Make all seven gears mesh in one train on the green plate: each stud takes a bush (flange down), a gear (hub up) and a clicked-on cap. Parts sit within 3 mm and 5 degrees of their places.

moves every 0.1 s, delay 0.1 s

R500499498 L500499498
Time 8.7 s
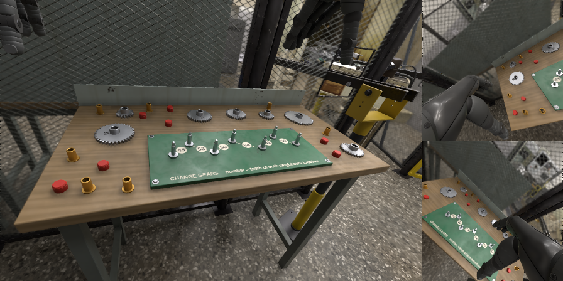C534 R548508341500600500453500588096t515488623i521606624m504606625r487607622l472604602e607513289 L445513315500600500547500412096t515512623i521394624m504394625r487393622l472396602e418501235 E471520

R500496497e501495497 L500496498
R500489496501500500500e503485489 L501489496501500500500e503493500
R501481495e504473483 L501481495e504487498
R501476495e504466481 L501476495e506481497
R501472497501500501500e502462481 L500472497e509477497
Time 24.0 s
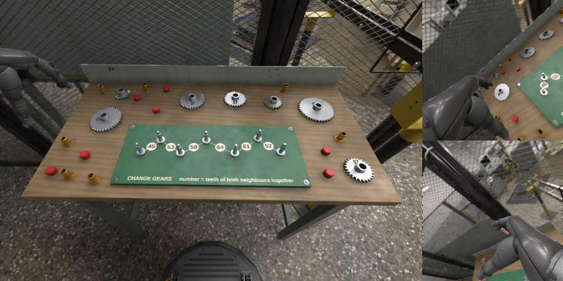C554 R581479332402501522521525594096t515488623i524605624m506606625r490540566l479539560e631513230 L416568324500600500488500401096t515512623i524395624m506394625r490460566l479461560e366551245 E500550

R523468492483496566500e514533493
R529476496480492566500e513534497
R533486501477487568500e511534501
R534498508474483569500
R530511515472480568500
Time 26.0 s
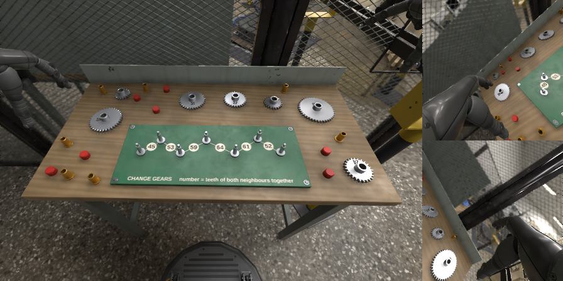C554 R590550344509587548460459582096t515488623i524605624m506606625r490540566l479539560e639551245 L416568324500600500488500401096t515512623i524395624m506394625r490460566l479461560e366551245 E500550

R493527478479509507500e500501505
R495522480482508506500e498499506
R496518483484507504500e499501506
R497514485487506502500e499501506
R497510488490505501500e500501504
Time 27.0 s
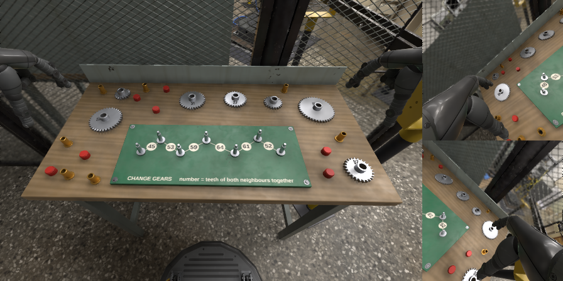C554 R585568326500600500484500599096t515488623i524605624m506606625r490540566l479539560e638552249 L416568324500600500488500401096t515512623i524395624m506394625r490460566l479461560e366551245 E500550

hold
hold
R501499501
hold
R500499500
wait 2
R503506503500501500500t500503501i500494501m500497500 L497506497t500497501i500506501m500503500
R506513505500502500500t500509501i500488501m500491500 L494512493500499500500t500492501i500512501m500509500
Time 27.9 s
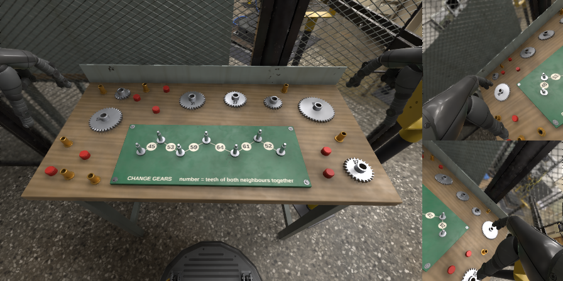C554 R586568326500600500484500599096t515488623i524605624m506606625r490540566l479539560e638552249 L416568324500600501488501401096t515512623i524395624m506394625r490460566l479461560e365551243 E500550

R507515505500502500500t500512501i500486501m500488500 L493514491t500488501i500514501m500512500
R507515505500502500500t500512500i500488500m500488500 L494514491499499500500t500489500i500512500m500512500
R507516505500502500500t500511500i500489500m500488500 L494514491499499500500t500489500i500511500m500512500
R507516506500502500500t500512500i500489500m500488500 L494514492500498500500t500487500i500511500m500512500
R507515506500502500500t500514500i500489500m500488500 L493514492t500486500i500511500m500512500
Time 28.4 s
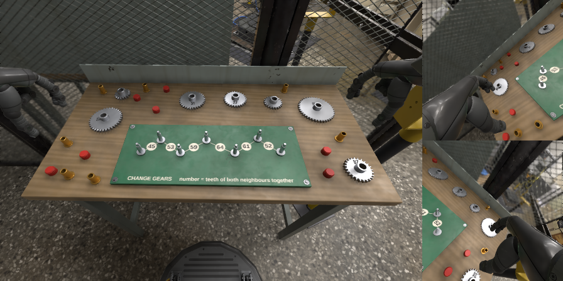C554 R589577329500600500488500599068t515504624i524585626m506589625r490540566l479539560e639552246 L412576319500600500490500400068t515496624i524415626m506411625r490460566l479461560e364547233 E500550

R507515505500502500500t500512500i500488500m500488500 L493514492500499500500t500488500i500512500m500512500
R508515505500502499500t500511500i500488500m500488500 L493514492500499500500t500489500i500512500m500512500
R507515506501502499500t500510500i500494500m500488500 L494514492500499500500t500490500i500506500m500512500
R507515506501502500500t500509500i500495500m500495500 L494515492500498500500t500491500i500505500m500505500
R507515506500502500500t500503500m500495500 L493515493t500497500m500505500
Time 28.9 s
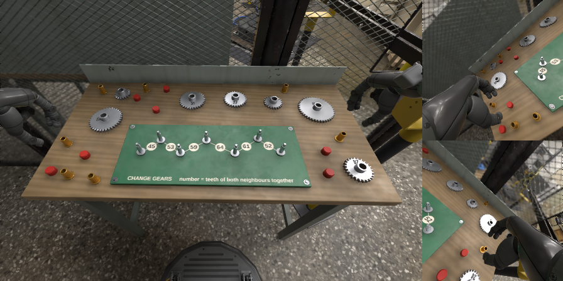C554 R593586332500600500491500600033t515522624i524570626m506570625r490540566l479539560e639552244 L408584315500600500492500400033t515478624i524430626m506430625r490460566l479461560e365542223 E500550

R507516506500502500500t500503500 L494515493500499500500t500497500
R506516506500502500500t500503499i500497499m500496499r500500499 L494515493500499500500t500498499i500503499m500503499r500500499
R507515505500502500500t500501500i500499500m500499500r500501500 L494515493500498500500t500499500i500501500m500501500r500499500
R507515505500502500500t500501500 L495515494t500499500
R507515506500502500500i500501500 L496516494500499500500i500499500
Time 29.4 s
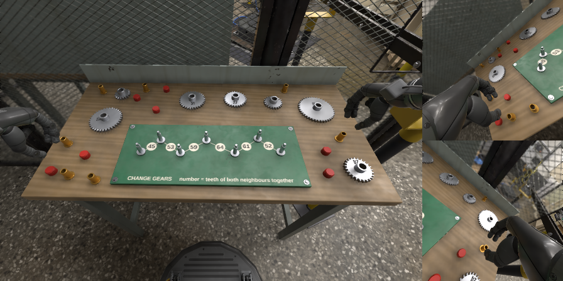C554 R597593335500600500495500600024t515527624i524566625m506566625r490540566l479539560e639553244 L405592311500600500495500400025t515474624i524434625m506433625r490460566l479461559e366539218 E500550

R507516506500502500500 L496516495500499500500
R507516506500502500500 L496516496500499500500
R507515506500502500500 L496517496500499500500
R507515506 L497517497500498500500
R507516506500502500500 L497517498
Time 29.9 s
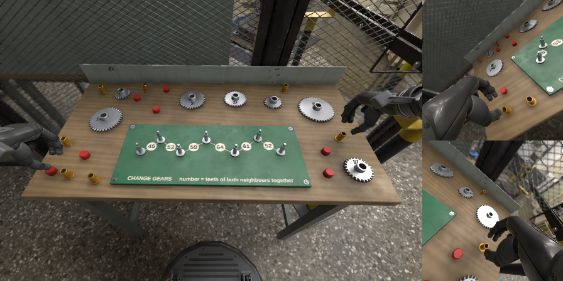C554 R601603338500600500499500600025t515527624i524567625m506567625r490541566l479539560e639555244 L403602308500600500497500400026t515474624i524433625m506433625r490459566l479461559e367537215 E500550

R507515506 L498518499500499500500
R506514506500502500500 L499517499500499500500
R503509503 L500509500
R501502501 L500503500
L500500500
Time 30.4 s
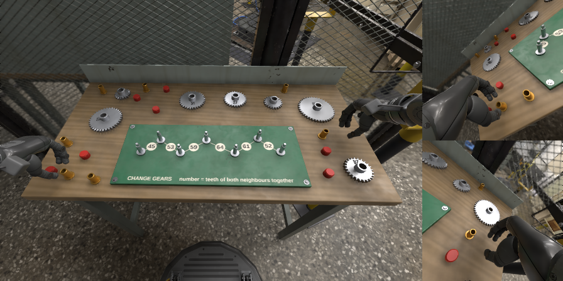C554 R604610340500600500501500600025t515527624i524567625m506567625r490541566l479539560e639557245 L402610307500600500499500400026t515474624i524433625m506433625r490459566l479461559e367537216 E500550

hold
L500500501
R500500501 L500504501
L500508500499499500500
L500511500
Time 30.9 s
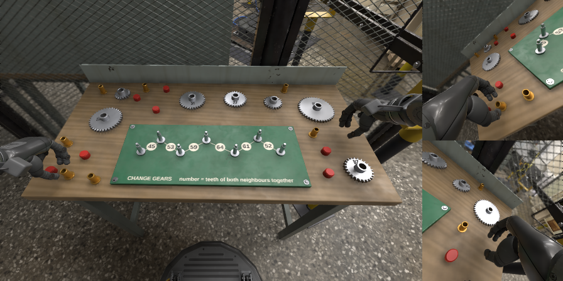C554 R604609340500600500501500600025t515527624i524567625m506567625r490541566l479539560e639557245 L402612307500600500500500400026t515474624i524433625m506433625r490459566l479461559e367538217 E500550

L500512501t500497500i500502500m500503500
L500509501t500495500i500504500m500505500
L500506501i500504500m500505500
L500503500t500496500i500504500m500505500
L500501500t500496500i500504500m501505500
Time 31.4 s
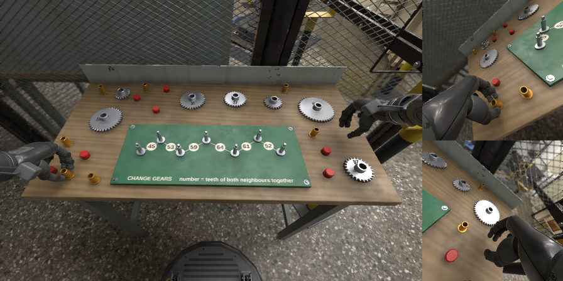C554 R604610340500600500501500600025t515527624i524567625m506567625r490541566l479539560e639557245 L403616307500600499500499400016t515469624i524437625m506438625r490459566l479461559e366539219 E500550

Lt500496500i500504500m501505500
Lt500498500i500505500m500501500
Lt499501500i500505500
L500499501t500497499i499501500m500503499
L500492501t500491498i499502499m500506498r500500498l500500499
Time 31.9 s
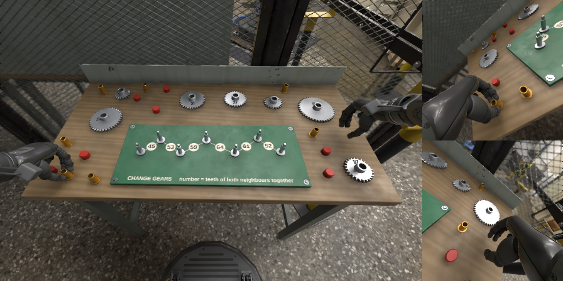C554 R604610340500600500501500600025t515527624i524567625m506567625r490541566l479539560e639557245 L403616307500600499500499400013t515469625i524442626m506440626r490459566l479461559e366539219 E500550

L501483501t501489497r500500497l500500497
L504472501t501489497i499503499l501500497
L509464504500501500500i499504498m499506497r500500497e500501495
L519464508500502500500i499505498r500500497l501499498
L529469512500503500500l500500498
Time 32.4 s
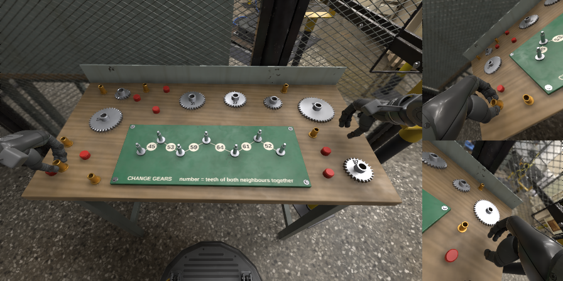C554 R604610340500600500501500600025t515527624i524567625m506567625r490541566l479539560e639557246 L405603308500600500499500400010t516466624i523441625m506442626r490460563l479461556e367538217 E500550

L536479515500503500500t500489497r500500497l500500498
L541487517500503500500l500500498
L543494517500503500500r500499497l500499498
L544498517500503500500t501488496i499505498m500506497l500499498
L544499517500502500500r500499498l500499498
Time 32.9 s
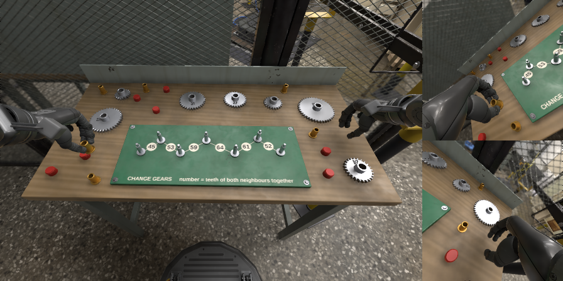C554 R604610340500600500501500600025t515527624i524567625m506567625r490541566l479539560e639557245 L429595317500600500493500400010t516466624i524441625m506442625r490459558l479460553e365554244 E500550

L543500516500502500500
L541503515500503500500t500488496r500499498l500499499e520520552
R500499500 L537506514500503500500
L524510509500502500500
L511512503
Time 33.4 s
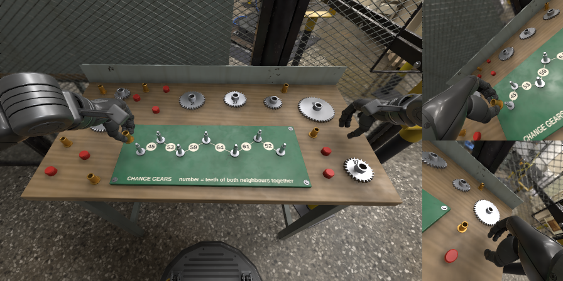C554 R604610340500600500501500600025t515527624i524567625m506567625r490541566l479539560e638557245 L449597324500600499488499401010t516466624i524441625m506442625r490458556l478458551e375565268 E500550

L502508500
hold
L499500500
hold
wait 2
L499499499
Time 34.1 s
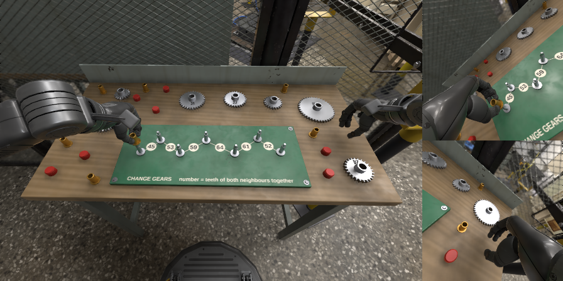C554 R604610340500600500501500600025t515527624i524567625m506567625r490541566l479539560e638557245 L450600325500600499488499401010t516466624i524441625m506442625r490458556l478458551e375566269 E500550

hold
hold
hold
R498489500 L499502499501500501500
R495478501500499499500 L498505499502500501500
R487472502500497499500 L499507499
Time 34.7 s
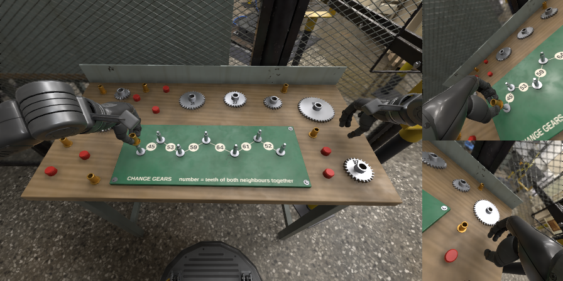C554 R603607340500600500501500600025t515527624i524567625m506567625r490541566l479539560e638556246 L449600325499600500488500401010t516466624i524441625m506442625r490458556l478458551e375566268 E500550

R477474504500495500500 L499508499
R470484507500493500500 L499509500
R465497508500493500500e494509522 L499509500
R469513507500494500500 L500509500
R476523505500494500500 L500509500t499489497r499499500
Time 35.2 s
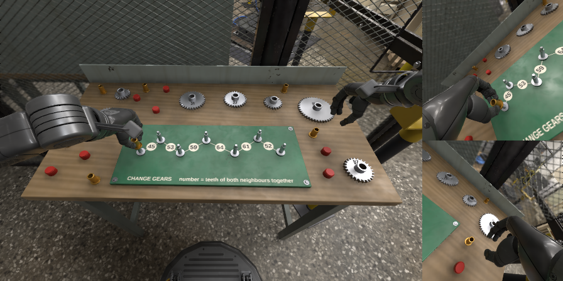C554 R589599343501600500490500600025t515527624i524567625m506567625r490541566l479539560e636561255 L449606324499600501488501401010t516466624i524441625m506442625r490458556l478458551e375568267 E500550

R486526502 L500508499
R494521500501498500500 L500506499
R498511500
R500503499500500500500 L499500500
hold
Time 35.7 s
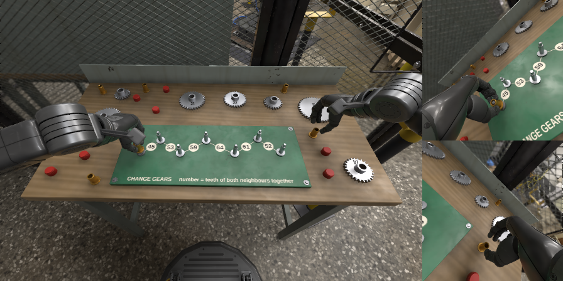C554 R584610344501600500485500599025t515527624i524567625m506567625r490541566l479539560e635564257 L450609324499600501488501401010t515466624i523441625m506442625r489457556l478458551e375570266 E500550

L499500499500500501500t500488496
hold
L499499500i499506498
L499499500m500507497
hold
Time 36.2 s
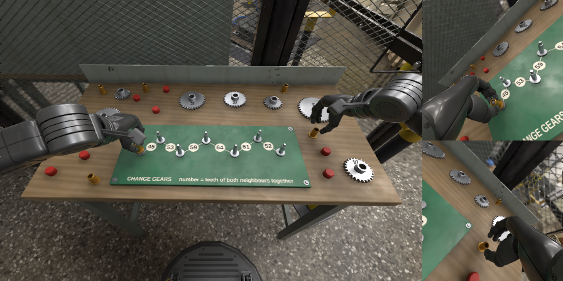C554 R584610344501600500485500599025t515527624i524567625m506567625r490541566l479539560e635564257 L449609324498600501488501401010t515466624i524441625m506442625r489457556l478458551e375570267 E500550

R499498499
hold
hold
R499499500
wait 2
R499503499 L499504500
R499508499 L499508499t500491497i499504499m500505498
R498511499 L499507499t500497499i500501499m500502499
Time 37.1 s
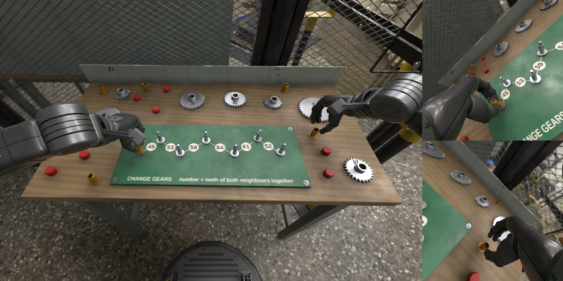C554 R584611344501600500485500599025t515527624i524567625m506567625r490541566l479539560e635564257 L449610325498600501488501401010t515466624i524441625m506442625r489457556l478458551e375570267 E500550

R499512500t500503500i500498500m500497500 L499503500t500501500i500499500m500499500
R500509500t500505500i500496500m500495500 L499499500t500501500i500499500m500499500
R499505499i500496500m500495500 L499495499t500502500i500498500m500498500
R499502499t500504500i500496500m500495500 L500487499t500502500i500498500m500498500
Rt500504500i500496500m500495500 L500481499t500505500i500494500m500493500r500501501l500501501
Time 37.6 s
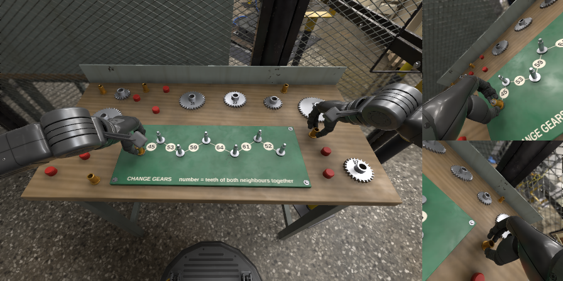C554 R584616344500600500486500599018t515530624i524564625m506563625r490541566l479539560e634566257 L449611324498600501488501401014t515468624i524438625m506440626r489457556l478458551e375570266 E500550

Rt500504500i500496500m500495500 L499479499500501500500t500505500i500494500r500502504l500500503
Rt500499500i500495500m500499500 L497479498500502500500i500496500r500501503l501502505
Ri500495500 L493481495500503499500r500501507l501501503
Ri500495500 L489484492500504499500l501502504
R499492499t500507499i499499500m500496499 L485490489500504500500
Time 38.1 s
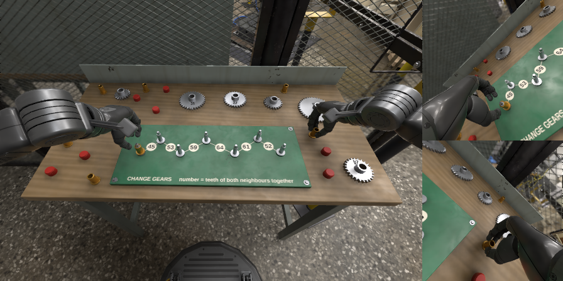C554 R584616344500600500485500599013t515531625i524558626m506560626r490541566l479539560e634566257 L448601323498600501486501401025t515473624i524433625m506433626r490459561l478460555e374566266 E500550

R499483499t501513497i499499499m500494498r500500497l500501498 L484494487500504500500r500500502l501501503
R496471499500499500500t501512497m500495498l501500497 L483497487499504500500r500500502l500500502
R491463499i499496498m500495498r500500497l501501497 L482499487499505500500
R481464498500498500500t500510497i499495498m500494497r500500497l501501497 L482500487500505499500
R472470496r500500497 L483500487500504499500
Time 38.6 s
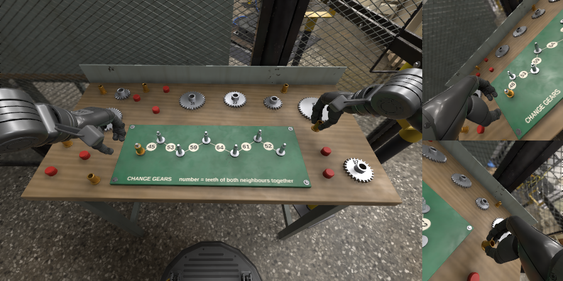C554 R581603344501600500484500599010t516534624i524559625m506559626r490541563l479540557e634563260 L438598316499600501477500403026t515474624i524433625m506433626r490460566l478461559e366557247 E500550

R465478495500498500500r500500497l500500498 L482500487499504500500
R461486494500497500500r500500497l500500498e489503524 L482500488500504500500
R458493494500497500500 L483502488500504499500
R458497494500497500500t500511496r500501497l500501498 L484504487499504499500
R457499495499497501500i499495498l500501498 L484507488499505500500
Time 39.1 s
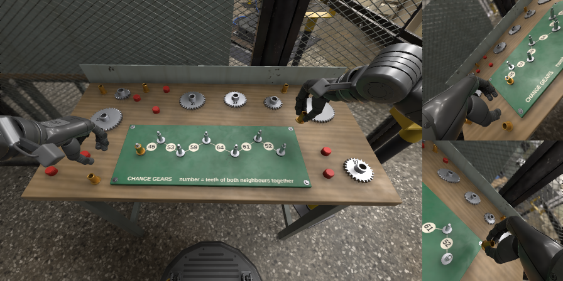C554 R561595341501600501480500598010t516533624i524558625m506558625r490540559l479540553e627566273 L429599309500600501469500405026t515474624i524433625m506433626r490460566l478461559e365546230 E500550

R458500495499497501500t500512496m499493497 L485509489500505500500
R460503495500498500500r500501498l500501499 L487513491500504500500
R463506494500498500500t500513496 L490516492500504500500
R475510496500498500500i499494498m500493497r500501499 L494518495500503499500
R488512498 L496518497500502500500
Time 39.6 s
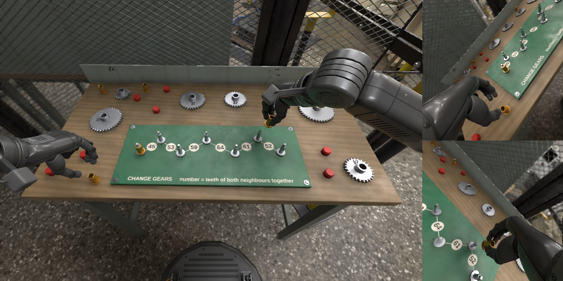C554 R541596338500600500476500597010t516533624i524558625m506558625r490542556l478542551e617571285 L423605304500600500462500408026t515474624i524433625m506433626r490460566l478461559e366541222 E500550

R497508500r499501500 L499511498
R501503500
Rt500514496
hold
hold
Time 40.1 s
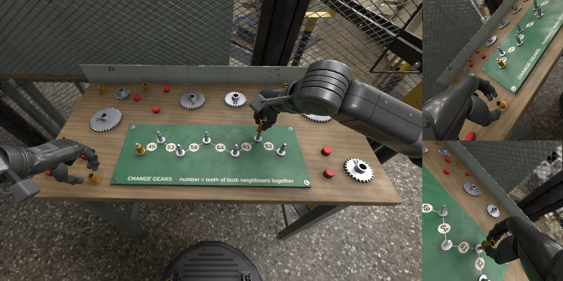C554 R537600337500600500475500597009t516534624i524558625m506558625r490543556l478542551e615573286 L422610303500600500460500408026t515474624i524433625m506433626r490460566l478461559e366540222 E500550

hold
L501499501
R502500501 L502499501
hold
hold
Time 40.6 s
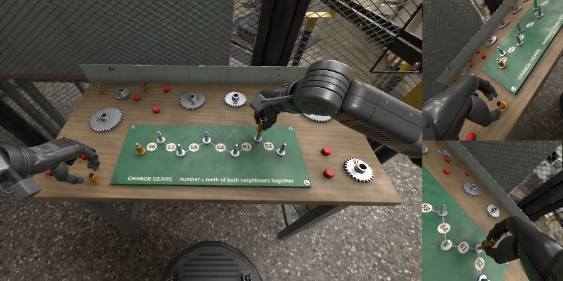C554 R538600338500600500475500597009t516534624i524558625m506558625r489543556l478542551e615573286 L422610304500600500460500408026t515474624i524433625m506433626r490460566l478461559e366540222 E500550

hold
R500500499502500497500 L501503500
R500501499504500494500 L502508500
R499502499505499493500 L502511500
R499503499504500494500 L501511500t500498500i500501500m500503499
R499505499502500496500e498499503 L501509500t500495500i500504500m500506499
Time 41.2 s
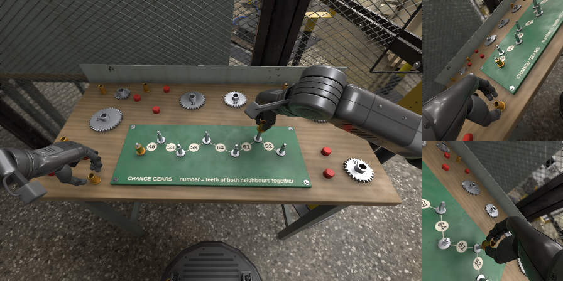C554 R538601337508599506474497596009t516534624i524558625m506558625r489543556l478542551e613573288 L422614304500600500460500408026t515474624i524433625m506433626r490460566l478461559e365542224 E500550

R501507499 L501506499m500505500
R501508500 Lt500496500i500504500m500504500
R501509500 L500500500t500496500i500504500m500504500
R501510500 Lt500496500i500504500m500505500
R501510500 Lt500501500i500504500m500505500
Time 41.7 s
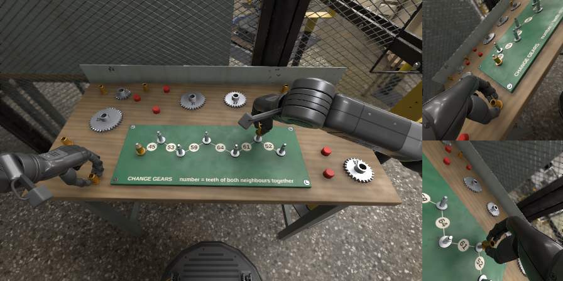C554 R538605337511599507474496596009t516534624i524558625m506558625r489543556l478542551e613575287 L422616304500600500460500408014t515468624i524438625m506440625r490460566l478461559e365542224 E500550

R501508500 L501499500i500504500m500499500
R501506500 Li500504500
R501503500 Li500504500
Lt500497500i499500500m500502500
Lt500491498i499502499m500505499r500500498l501500499
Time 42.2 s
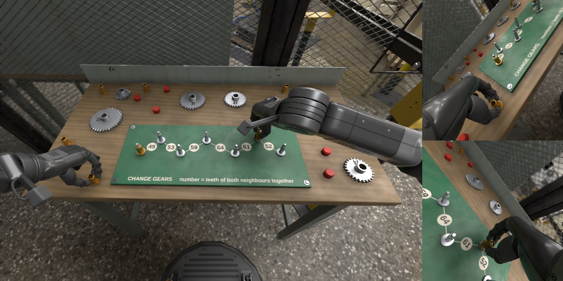C554 R538609337511599506474497597009t516534624i524558625m506558625r489543556l478542551e614576287 L422616304500600500460500408014t515470625i524443625m506439625r490460566l478461559e365542224 E500550

Lr500500497l501500497
R501500500 L501498500i499503498m500504498
R501504500 L501491500t501491498i499504499m499504498r500500497
R501508500t499510497i499495499m500494498 L501483500t501491497i499505498m499505497r500500497l501499498
R501507500t500503499i500498499m500498499 L505472501m499504498l501499498e501501494
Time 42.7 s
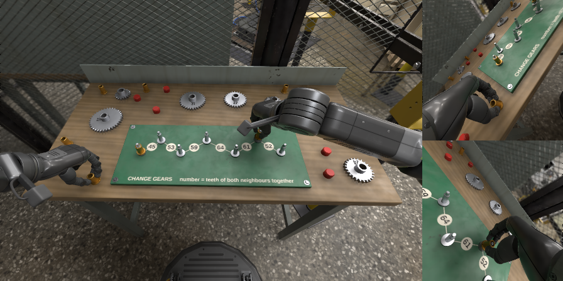C554 R538610337511599506474497596009t516534624i524558625m506558625r489543556l478542551e614577286 L422614304500600500460500408011t515468624i523442625m506441625r490460563l479461556e366541223 E500550

Rt500499500i500501500m500501500 L511464502499501500500m500504498r500500497l501499498e499504498
R501499500t500499500m500501500 L522463505i499504499l500500498
R501495500t500498500i500502500m500502500 L534467507500502500500t501490497r500499497l500500498
R501488500t500498500i500502500m500502500 L543477510500502500500t501489497i499505498m500505498l500500498
R501479502501500501500t500495500i500506500m500507500r500499501l500499501 L547487512499502500500t501488497i499506498r500499498l500499498
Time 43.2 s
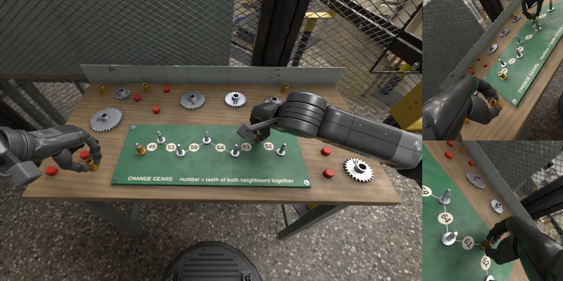C554 R538610337511599507474497597014t516531624i524560625m506561626r489543556l478542551e614576287 L434597306500600500458500409010t515467624i523442625m506442625r490459559l479460553e365549235 E500550

R506470509503503502500i499507500r500498504l500500503 L550494513499502500500t501487496i499507497m500506497r500499498
R512466517504506503500i500505500r500499503l500499504 L551498511500502500500
R519475528505508503500t499498500i500502500m500502499r500499507l501498506 L552499508r500499499l500499499
R524489537506508503500e507493496 L552499508501501500500e536521564
R526496542507508504500l501500502 L552499509501502500500e541515559
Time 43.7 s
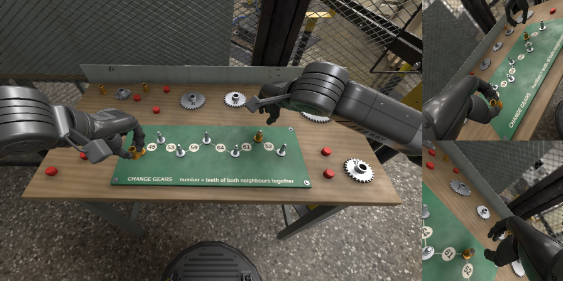C554 R543597347507599512483489598025t515527624i524567625m506567625r490541562l478540557e616571287 L461595312500600499455499410010t515467624i524443625m506442625r490458557l478459551e378566273 E500550

R527499542506507504500r500500502l500500502 L551499510501502500500e545512553
R526500541506507503500r500500502 L550499509500502500500
R526499542507508503500 L550499509500502500500
R525499542507508504500l501499501 L550499509500502500500
R525500541507507504500 L550498509501502500500
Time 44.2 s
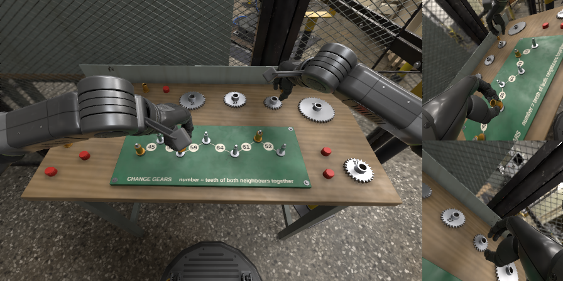C554 R557596371503597522499478597026t515526624i524567625m506568625r490540566l478540559e615572286 L488595318500600499452499412010t515467624i524443625m506442625r490458556l478458551e404571298 E500550

R526501541507507503500 L550498509501502499500
R525505541507508503500 L549499509501502499500
R522515537507508503500e490507507 L544502508500502500500e542497515
R518523531506507503500 L537506506e534498510
R510524519505505502500 L523509504501501499500
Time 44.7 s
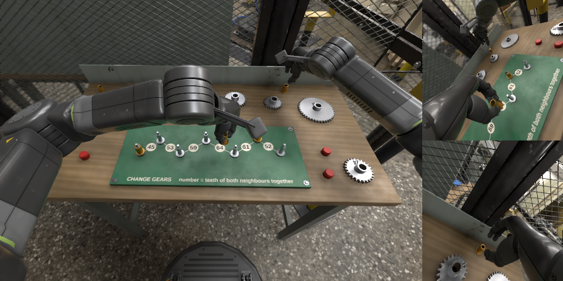C554 R570601393501594533514467594026t515526624i524567625m506568625r490540566l479539560e610575289 L514596323499600499449499414010t515467624i524443625m506442625r490458556l478458551e428571308 E500550

R503521508503503501500 L510512501
R499512501 L502508499
hold
hold
hold
